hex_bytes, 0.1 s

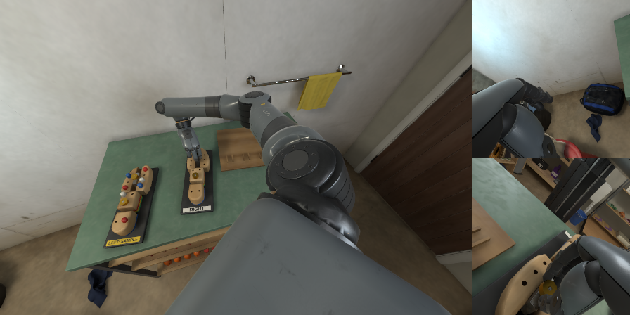R -182 554 482, 0 100 0, 37 0 -93, 17, tips 16 29 123, 25 63 125, 6 63 124, -13 40 65. L -559 273 -204, 0 100 0, 79 0 -61, 96, tips 17 13 122, 29 -106 123, 6 -107 125, -18 -107 121. Base. Head -52 50. Camera 629, 0 77 64, 100 0 0

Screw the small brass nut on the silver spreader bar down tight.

80280680B7FE8018A5FB88008008008008008008008008008008017EE800800800800800800000800800800800800800800800800800800800800800800800800
